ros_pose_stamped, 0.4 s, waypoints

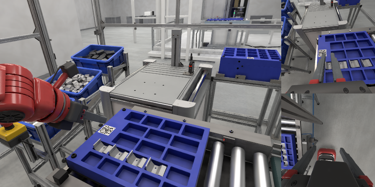R 703 19 239, 0 0 -100, 0 -100 0, 80. L 421 383 115, 0 74 -68, 100 0 0, 17. Camera 718 93 384, -43 78 -45, 89 46 -5
right_pose: {position: {x: 0.7032, y: 0.0195, z: 0.2387}, orientation: {x: 1.000, y: 0.000, z: -0.001, w: 0.001}}
right_gripper: {position: 0.0800}
left_pose: {position: {x: 0.4207, y: 0.3830, z: 0.1147}, orientation: {x: -0.646, y: -0.648, z: -0.287, w: 0.284}}
left_gripper: {position: 0.0168}

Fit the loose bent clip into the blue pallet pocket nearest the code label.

right_pose: {position: {x: 0.7036, y: 0.0196, z: 0.2386}, orientation: {x: 1.000, y: 0.000, z: -0.001, w: 0.000}}
left_pose: {position: {x: 0.4290, y: 0.3880, z: 0.1340}, orientation: {x: -0.645, y: -0.648, z: -0.286, w: 0.287}}
